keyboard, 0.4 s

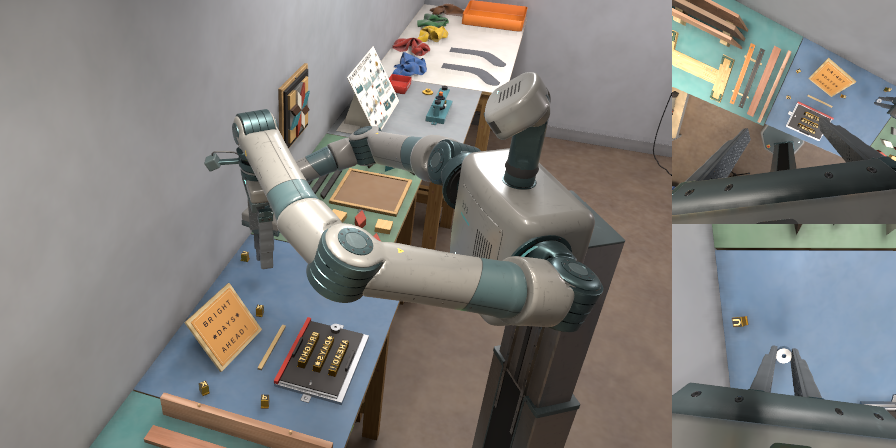R -189 1284 1647, 0 100 1, 90 1 -44, 25. L -132 815 1096, 0 100 0, -26 0 96, 128. Base. Camera 1359, 2 57 82, 100 -3 0

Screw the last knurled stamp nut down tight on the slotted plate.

R> d33 r3 s106 q35 x25
